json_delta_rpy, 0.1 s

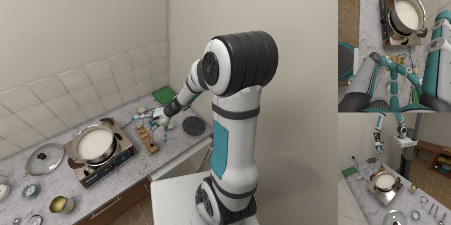R 476 192 315, 11 64 -77, 93 -34 -16, 2, tips 0 -8 133, 110 -36 132, 6 7 134, -7 7 133, -107 -35 134. Base. Camera 17 174 1001, 61 -11 -79, -18 -98 0

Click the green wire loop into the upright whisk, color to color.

{"arm": {"position": {"x": 0.1, "y": 0.3, "z": -7.3}, "grip": 0.00}}
